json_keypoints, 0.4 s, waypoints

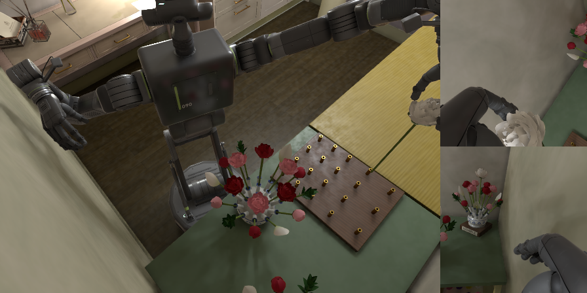R 94 -375 420, 26 44 -86, 96 -10 25, 96, tips 15 -12 123, 21 106 124, 4 106 125, -13 107 122, -28 104 102. L 522 398 623, 0 0 -100, -100 5 0, 69, tips 15 -7 125, 24 -92 128, 7 -90 126, -10 -43 56, -22 -42 51. Base. Camera 734 -155 1092, -53 18 -83, 37 93 -3
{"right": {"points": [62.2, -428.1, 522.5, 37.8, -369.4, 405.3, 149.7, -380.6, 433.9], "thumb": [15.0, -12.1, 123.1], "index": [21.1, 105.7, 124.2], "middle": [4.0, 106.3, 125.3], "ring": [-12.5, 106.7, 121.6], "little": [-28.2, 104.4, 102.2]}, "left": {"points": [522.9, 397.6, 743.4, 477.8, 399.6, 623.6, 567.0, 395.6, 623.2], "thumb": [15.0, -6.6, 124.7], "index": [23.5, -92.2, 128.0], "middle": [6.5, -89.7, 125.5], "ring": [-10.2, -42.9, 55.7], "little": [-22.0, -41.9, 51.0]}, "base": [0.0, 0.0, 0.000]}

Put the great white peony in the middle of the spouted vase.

{"right": {"points": [62.4, -428.6, 522.2, 38.1, -369.8, 405.2, 149.9, -381.0, 433.7]}, "left": {"points": [486.8, 315.3, 798.9, 450.2, 318.8, 678.9, 523.5, 311.9, 678.9], "thumb": [16.0, -19.9, 124.7], "index": [23.7, -93.2, 127.2], "middle": [6.3, -83.6, 125.0], "ring": [-10.3, -43.1, 55.3], "little": [-21.3, -41.0, 51.8]}}
